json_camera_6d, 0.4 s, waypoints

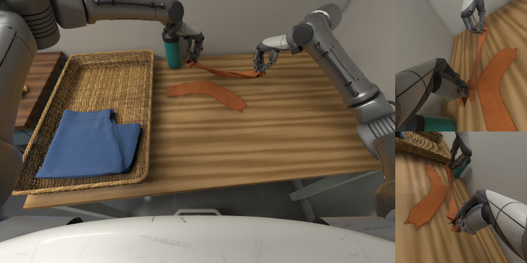R 252 -249 678, 0 52 85, -72 -59 37, 0, tips 18 46 132, 25 61 135, 6 60 135, -11 56 131. L -16 -311 717, 1 52 85, -90 38 -22, 0, tips 17 -41 136, 24 -55 136, 7 -54 136, -11 -52 131. Base. Head 0 58. Camera 1360, 0 -52 -85
{"right": {"position": [0.252, -0.249, 0.678], "rotation": [-0.697, 0.612, -0.374, -0.717, -0.593, 0.366], "gripper": 0.000, "thumb": [0.018, 0.046, 0.132], "index": [0.025, 0.061, 0.135], "middle": [0.006, 0.060, 0.135], "ring": [-0.011, 0.056, 0.131]}, "left": {"position": [-0.016, -0.311, 0.717], "rotation": [0.439, 0.765, -0.471, -0.899, 0.377, -0.224], "gripper": 0.000, "thumb": [0.017, -0.041, 0.136], "index": [0.024, -0.055, 0.136], "middle": [0.007, -0.054, 0.136], "ring": [-0.011, -0.052, 0.131]}, "base": [0.000, 0.000, 0.000], "head": [0.002, 1.014]}

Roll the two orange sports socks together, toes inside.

{"right": {"position": [0.202, -0.261, 0.695], "rotation": [-0.685, 0.620, -0.381, -0.728, -0.583, 0.360], "gripper": 0.000, "thumb": [0.018, 0.056, 0.128], "index": [0.023, 0.053, 0.132], "middle": [0.006, 0.056, 0.133], "ring": [-0.011, 0.056, 0.131]}, "left": {"position": [-0.064, -0.309, 0.726], "rotation": [0.464, 0.754, -0.465, -0.886, 0.399, -0.238], "gripper": 0.000, "thumb": [0.020, -0.063, 0.128], "index": [0.022, -0.042, 0.131], "middle": [0.006, -0.048, 0.133], "ring": [-0.011, -0.052, 0.132]}, "base": [0.000, 0.000, 0.001], "head": [0.002, 1.013]}
